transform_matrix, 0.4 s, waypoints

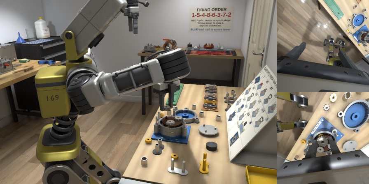R 388 -65 939, 0 0 -100, 94 35 0, 38. L 338 340 1230, 0 0 -100, 0 -100 0, 110. Base. Camera 54 -972 1366, 21 91 -35, 97 -24 -3
right matrix: -0.350 0.937 0.000 0.388 0.937 0.350 0.003 -0.065 0.003 0.001 -1.000 0.939; gripper: 0.038
left matrix: 1.000 0.002 0.001 0.338 0.002 -1.000 0.000 0.340 0.001 0.000 -1.000 1.230; gripper: 0.110
base: 0.000 0.000 0.000

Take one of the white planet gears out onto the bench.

right matrix: -0.470 0.883 0.001 0.436 0.883 0.470 0.001 0.074 0.000 0.001 -1.000 0.939; gripper: 0.032
left matrix: 1.000 0.002 0.001 0.339 0.002 -1.000 0.000 0.340 0.001 0.000 -1.000 1.229
